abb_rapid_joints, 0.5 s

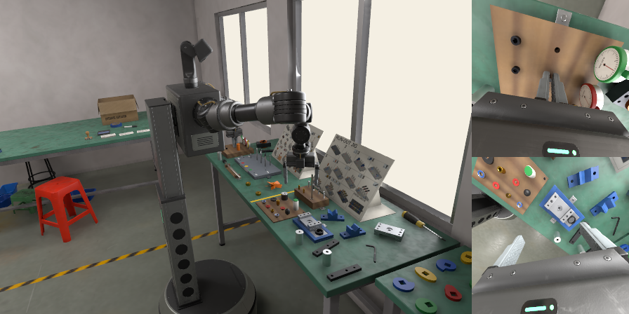R joints 123 66 -134 131 -72 1 -86, 368 -426 217, 0 0 -100, 82 -57 0, 110. L joints 84 66 -120 76 -55 6 13, 440 604 46, 0 0 -100, 100 1 0, 7. Torso joints 813. Base. Camera -257 -1482 810, 30 88 -36, 94 -34 -7
T_ROB_R: MoveAbsJ [123.2,66.4,-134.0,130.6,-72.0,1.3,-85.7], vmax, fine, tool0;
T_ROB_R: g_MoveTo 110.0;
T_ROB_L: MoveAbsJ [83.5,66.2,-119.8,76.2,-54.6,5.6,12.8], vmax, fine, tool0;
T_ROB_L: g_MoveTo 6.6;
Set_torso [813.2];
Set_base [0.0,0.0,0.0];

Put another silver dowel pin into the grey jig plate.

T_ROB_L: MoveAbsJ [95.6,70.0,-120.9,82.8,-64.7,5.2,13.7], vmax, fine, tool0;
T_ROB_L: g_MoveTo 0.0;
